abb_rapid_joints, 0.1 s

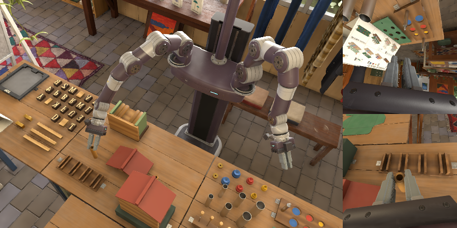R joints 26 67 31 46 -76 -33 -133, 663 -355 126, 76 21 -62, 24 -97 -3, 23. L joints 49 8 47 111 0 -36 0, 348 524 282, 50 58 -65, -76 65 1, 14. Torso joints 839. Base. Camera 1108 272 1352, -55 -25 -80, -49 87 6
T_ROB_R: MoveAbsJ [26.3,67.2,31.3,46.4,-76.2,-32.7,-132.8], vmax, fine, tool0;
T_ROB_R: g_MoveTo 22.8;
T_ROB_L: MoveAbsJ [49.5,7.9,47.4,111.0,0.1,-36.1,-0.4], vmax, fine, tool0;
T_ROB_L: g_MoveTo 13.8;
Set_torso [838.6];
Set_base [0.0,0.0,0.0];

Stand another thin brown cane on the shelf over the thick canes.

T_ROB_R: MoveAbsJ [26.4,62.8,32.1,50.7,-75.2,-33.1,-128.3], vmax, fine, tool0;
T_ROB_R: g_MoveTo 13.9;
Set_base [-0.1,-0.1,0.0];
